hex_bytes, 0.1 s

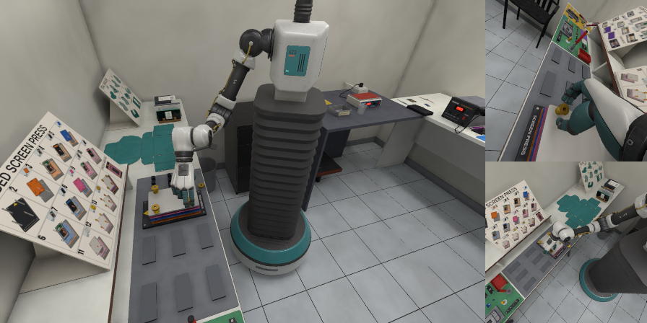R -173 608 586, -1 100 0, 8 0 -100, 38, tips 14 20 124, 24 73 125, 6 74 125, -10 40 66, -21 39 59. Base. Camera 702, 2 60 80, 100 -3 0

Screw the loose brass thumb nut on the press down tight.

8008008008008008009B3800800800800800800800800800800800800800800800800800800
